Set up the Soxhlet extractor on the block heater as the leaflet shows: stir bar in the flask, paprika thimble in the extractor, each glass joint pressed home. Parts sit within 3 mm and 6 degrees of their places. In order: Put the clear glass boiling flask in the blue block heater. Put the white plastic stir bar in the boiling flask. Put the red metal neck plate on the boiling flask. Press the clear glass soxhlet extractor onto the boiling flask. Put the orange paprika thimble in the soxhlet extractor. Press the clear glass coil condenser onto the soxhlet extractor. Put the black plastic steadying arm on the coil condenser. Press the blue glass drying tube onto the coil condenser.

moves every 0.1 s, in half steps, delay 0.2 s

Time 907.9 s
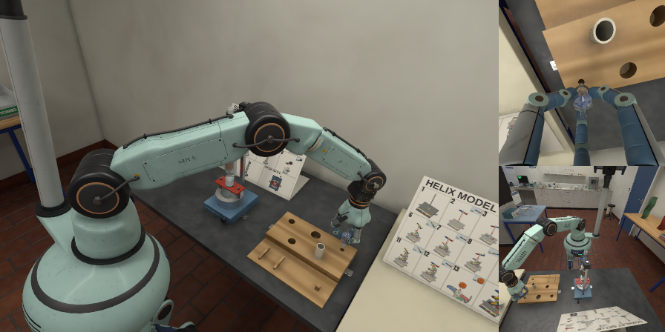C535 R590680415501600500489500599021t500483646i517510646m483510646e513578402

hold
R492492505
R482480510
R467462520
R450448528
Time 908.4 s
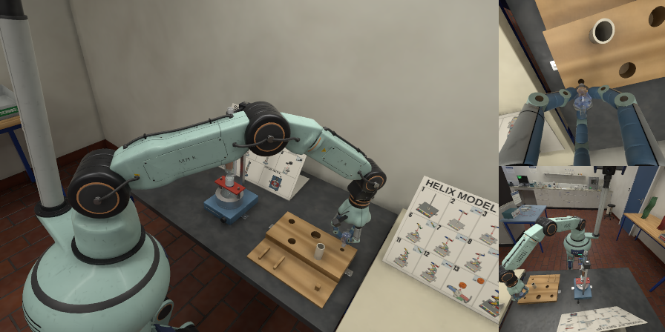C535 R589680415501600500489500599021t500483646i517510646m483510646e512577402

R439434535t500524486i473483480m529483479
R432426538t500527484i469481477m532481476
R431424540501500503500t500530481i467480472m535479471
R430424542t500531480i465479470m536478470
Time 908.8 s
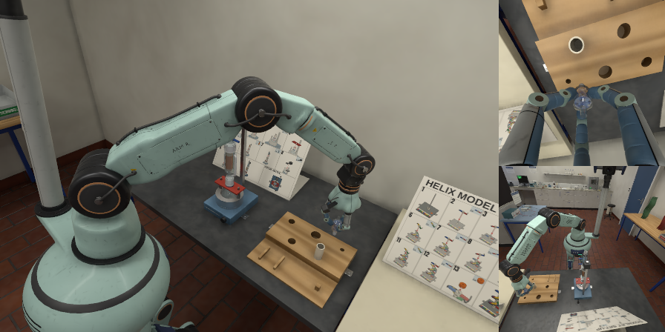C535 R579669421502600500489500599021t500483646i517510646m483510646e505562405

R430424542
R430424542m536479470
R430426542
R431426540
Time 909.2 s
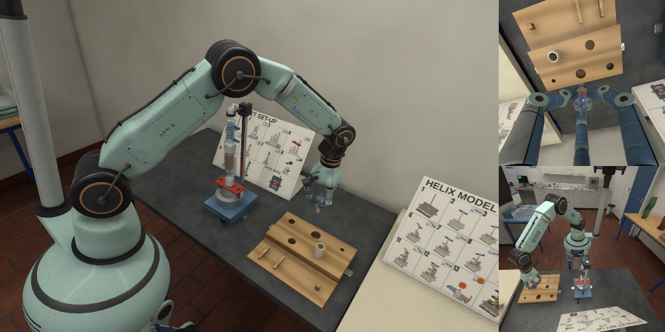C535 R564652429501600500489500599021t500483646i516510646m483509646e492545408

R431424540
R430424542501502503500
R430422542
R433424541
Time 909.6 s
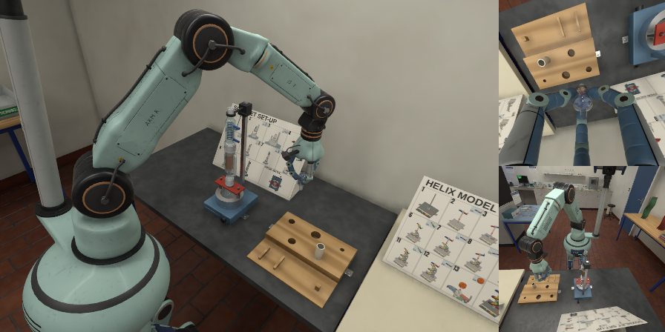C535 R549636438501600501489500599021t500483646i516510646m483509646e478532409

R433426541
R430424542
R430424542
R430424542
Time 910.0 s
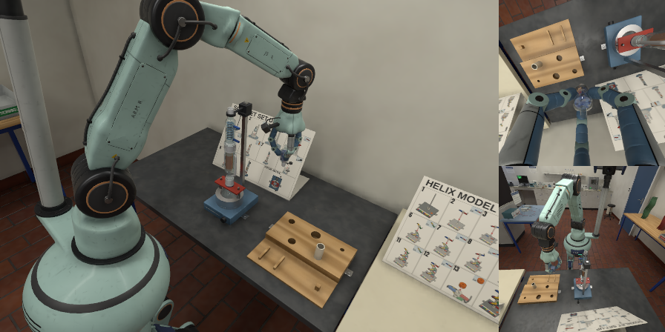C535 R534620447501600501490499600021t500483646i516510646m483509646e464523407

R432424543
R433424541502500501500
R432424543
R430424542
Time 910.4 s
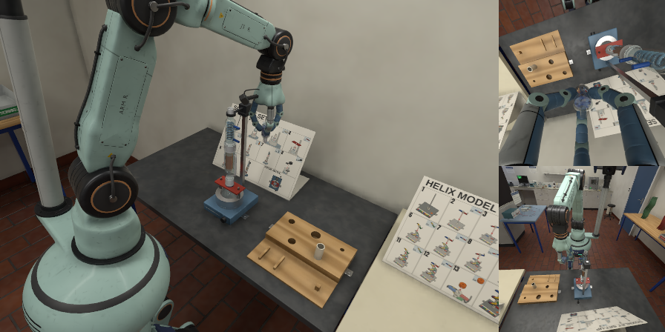C535 R518604455501600501490499600021t500483646i516510646m483509646e451517404

R430424542i466478470
R434428539
R443444536
R454464530
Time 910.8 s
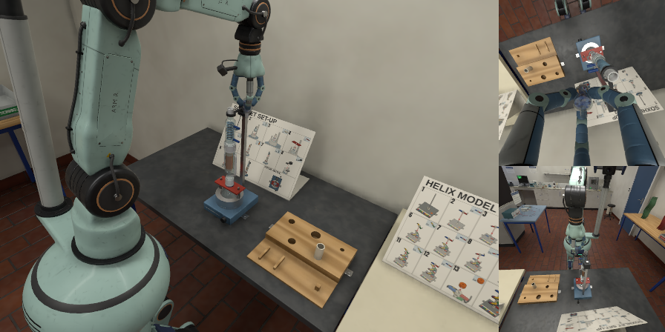C535 R503587464501600502491499600021t500483646i516510646m484509646e443514400

R470488519
R485504510
R496508502
R499504502502500501500
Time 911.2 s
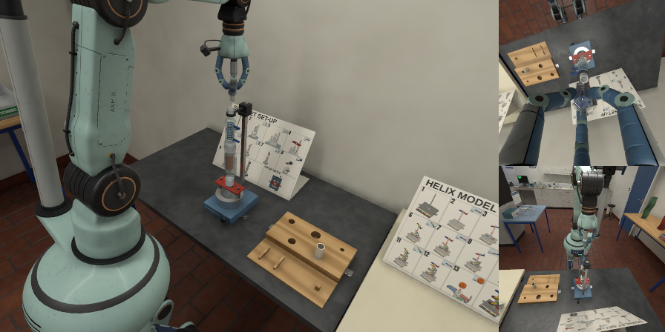C535 R492579470501600502491499600021t500483646i516510646m484509646e440514399

hold
hold
hold
hold
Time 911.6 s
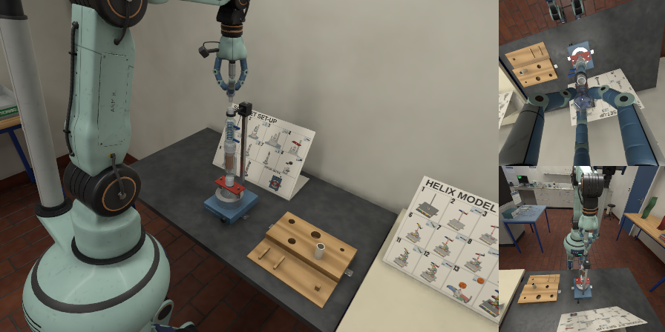C535 R492580471500600502491498600021t500483646i516510646m484509646e440514399

hold
R499510497
R499522497
R501530498501498498500
R500534500
R500534500
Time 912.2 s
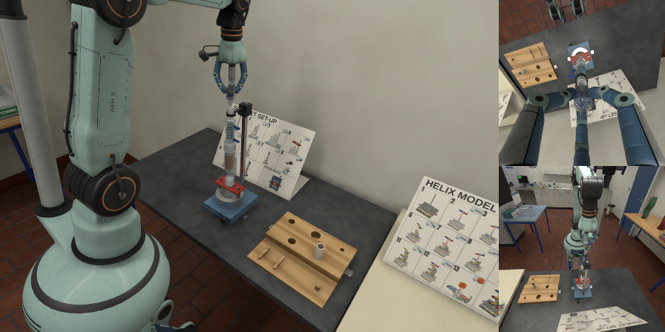C535 R492583470500600502490498600021t500483646i516510646m484509646e440514399

R500532500
R500524500
R498518499
R500518500
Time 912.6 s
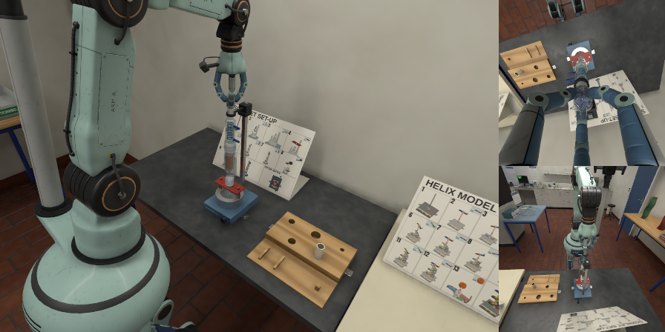C535 R492590470501600503490497599020t500483646i516510645m484509646e440514400

R502514501i465480471
R502508501
R500500500
R500492500
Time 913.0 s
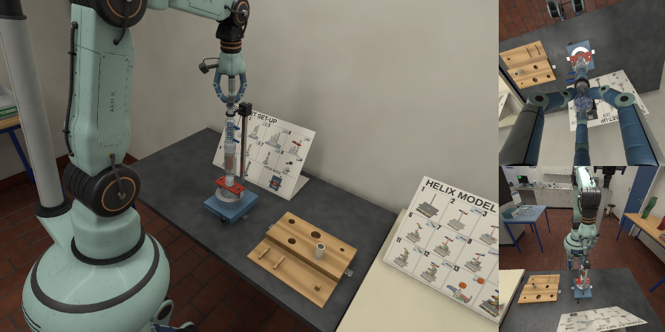C535 R492590470501600503490497599020t500483646i516510645m484510646e440514400

R500486500
R500486500
hold
hold
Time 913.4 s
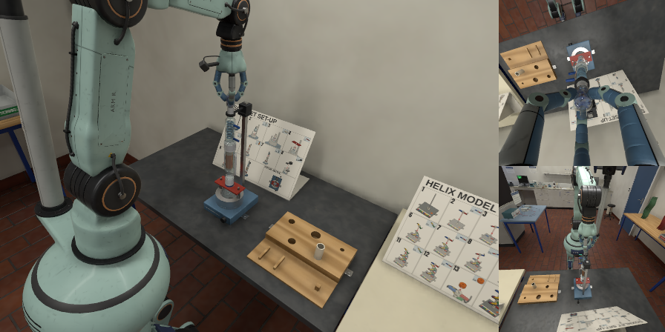C535 R492588470501600503490497599020t500483646i516510645m484509646e440514399

hold
R500502500
R500506500
R500506500
R500506500
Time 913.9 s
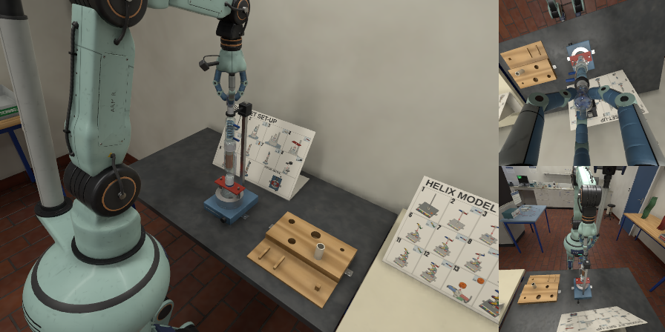C535 R492589470501600503490497599020t500483646i516510645m484509646e440514399

hold
hold
R500498500
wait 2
Rt500516492i480488489m521488488
R499498497501500498500t500499500i499500500m501500500
R500496493504500498500t500498500i502501500m498501500
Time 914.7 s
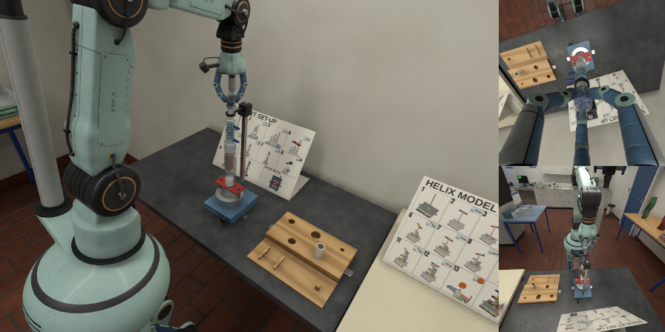C535 R492590470501600503490497599020t500483646i516510645m484509646e440514400

R497494486506500494500t500496500i503502500m497502500
R495492474510500487500t500490500i509505500m492505500
R493488461516500482500t500477500i520511500m480511499
R493484449521502477500t500470500i526514500m469517497
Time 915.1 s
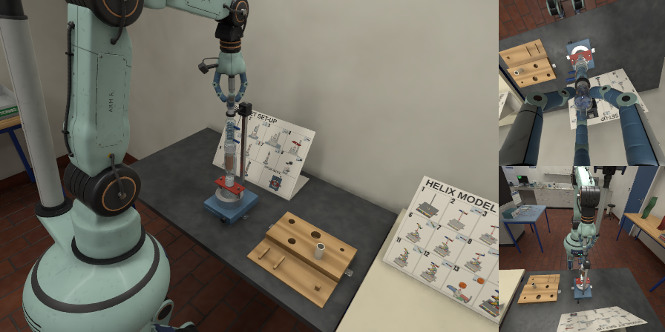C535 R492589469503600505490495599027t500480646i518512646m480512647e439513397

R494482445522502476500i520511500m479512499
R493482442521500473500m490506500
R493482442522500471500
R492482444524500472500
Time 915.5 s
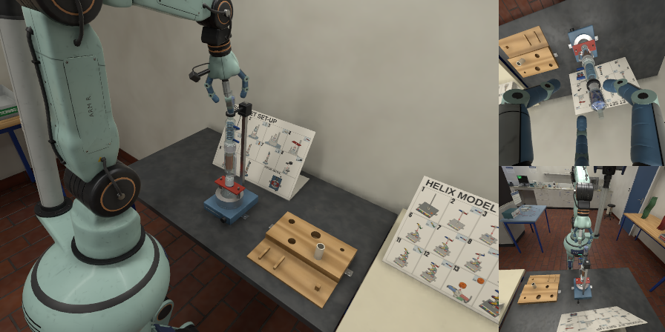C535 R491586459519596520489482598083t500451647i541524647m455526646e426511381

R492482444523500474500
R493484449519500476500
R495488457515502479500
R497492470511502486500
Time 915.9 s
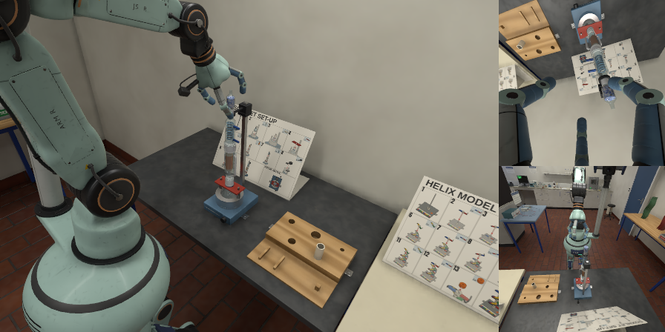C535 R490581446540584538482466593089t500448646i545526646m454527647e403515360

R497496482507500492500
R501498491
R501500498501500498500
hold
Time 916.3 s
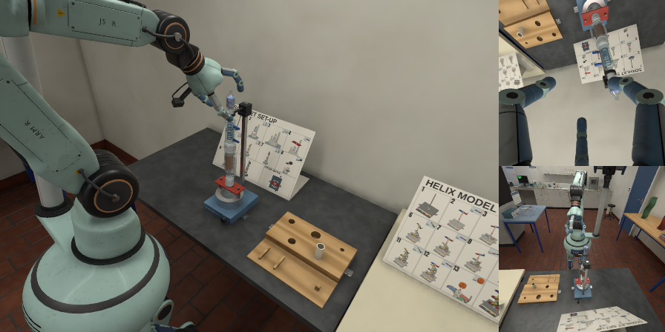C535 R489580441547577544480461590089t500448646i545527646m454527647e396519357

R500500500
hold
hold
hold
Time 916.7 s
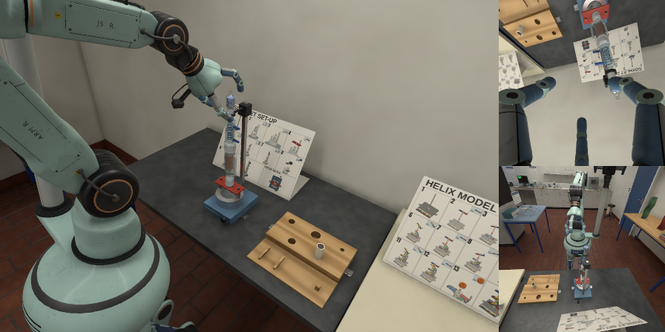C535 R490580440548576544479461590089t500448646i545527646m454527647e395519356

hold
hold
hold
hold
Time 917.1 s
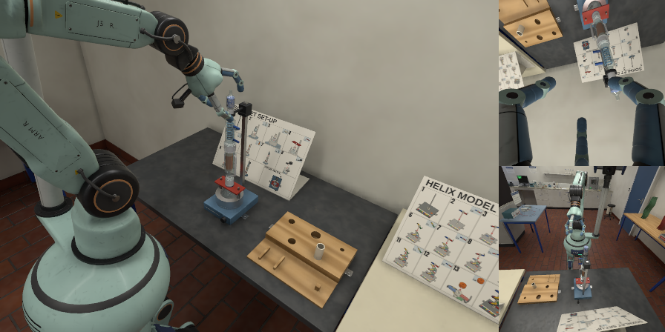C535 R490580440548576544479461590089t500448646i545527646m454527647e395519356

hold
hold
hold
hold
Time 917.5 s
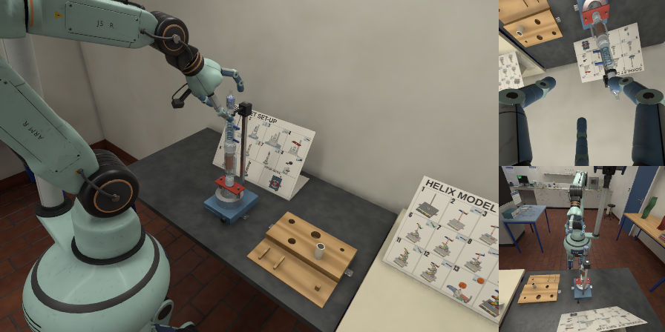C535 R490580440548576544479461590089t500448646i545527646m454527647e395519356

done
